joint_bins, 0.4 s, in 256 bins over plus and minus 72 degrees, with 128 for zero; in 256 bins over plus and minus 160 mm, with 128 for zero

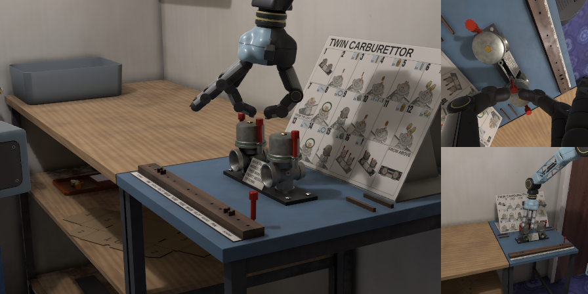R joints -8 42 0 90 7 53 -134, 762 129 940, -10 9 -99, -73 67 13, 14, tips 0 -20 158, 30 124 157, 0 17 160, -30 125 157. Torso joints 510. Base. Camera -172 -953 1232, 59 77 -24, 79 -62 -3

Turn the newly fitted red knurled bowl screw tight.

133 131 140 124 110 133 84 23 128 128 128 128 128 128 128 128 128 128 128 128 128 128 128 128
